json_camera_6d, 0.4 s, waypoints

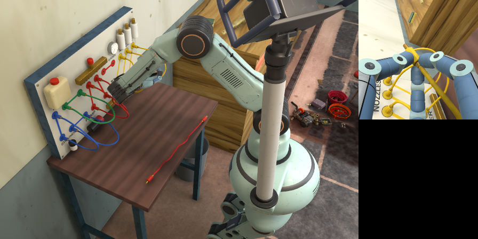R -95 -208 1432, 44 -42 79, -12 85 52, 7, tips 0 -15 147, 9 4 145, -9 4 146. Base. Camera 1948, 1 -72 -70
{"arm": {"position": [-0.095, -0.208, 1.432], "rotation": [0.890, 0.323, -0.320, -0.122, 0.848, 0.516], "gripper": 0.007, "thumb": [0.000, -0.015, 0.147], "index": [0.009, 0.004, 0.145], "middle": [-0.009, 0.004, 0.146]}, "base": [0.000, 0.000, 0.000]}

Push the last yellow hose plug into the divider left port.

{"arm": {"position": [-0.143, -0.198, 1.424], "rotation": [0.965, -0.112, -0.236, 0.228, 0.803, 0.550], "gripper": 0.000, "thumb": [0.000, -0.009, 0.144], "index": [-0.002, -0.001, 0.139], "middle": [0.003, 0.000, 0.139]}, "base": [0.000, 0.000, 0.000]}
